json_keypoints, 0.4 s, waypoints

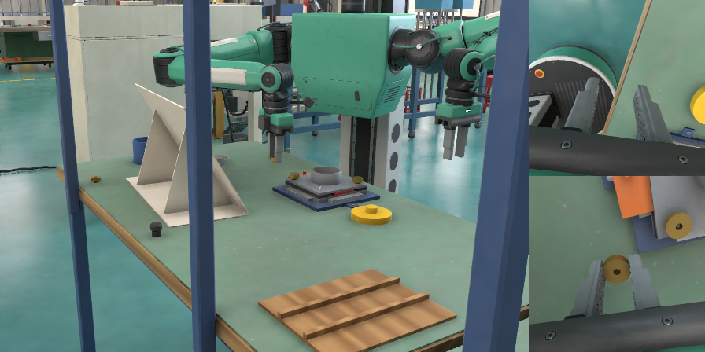R 450 -2 865, 0 0 -100, 45 89 0, 25. L 341 437 919, -1 -2 -100, 96 -29 0, 35. Base. Camera 1730 880 1262, -78 -56 -28, -58 81 1
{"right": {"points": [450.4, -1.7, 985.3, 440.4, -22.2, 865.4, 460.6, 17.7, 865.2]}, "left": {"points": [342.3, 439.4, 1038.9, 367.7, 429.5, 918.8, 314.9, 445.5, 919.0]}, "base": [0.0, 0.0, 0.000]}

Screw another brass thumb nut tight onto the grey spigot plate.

{"right": {"points": [471.2, 86.0, 1001.9, 474.5, 76.0, 881.9, 469.7, 95.7, 881.9]}, "left": {"points": [342.4, 439.4, 1038.8, 367.9, 429.6, 918.7, 315.1, 445.6, 918.9]}}
